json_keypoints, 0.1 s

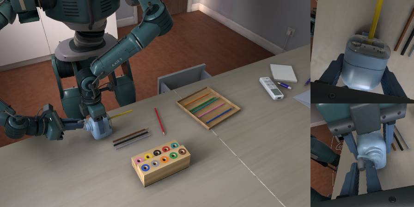R 374 -145 68, -15 89 -43, 99 16 -1, 14. L 389 -83 48, 1 1 -100, 99 16 1, 61. Base. Camera 1124 -171 762, -70 31 -65, 40 91 0
{"right": {"points": [391.7, -252.2, 119.7, 357.5, -147.7, 68.6, 390.6, -142.5, 68.2]}, "left": {"points": [387.8, -83.9, 168.2, 428.4, -76.2, 48.5, 348.6, -88.9, 47.9]}, "base": [0.0, 0.0, 0.000]}

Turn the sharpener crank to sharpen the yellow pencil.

{"right": {"points": [416.9, -248.2, 140.9, 382.8, -143.5, 90.6, 414.3, -138.3, 90.1]}, "left": {"points": [387.8, -82.6, 164.3, 420.7, -76.2, 44.7, 357.4, -86.5, 43.9]}, "base": [-0.2, 0.0, 0.000]}
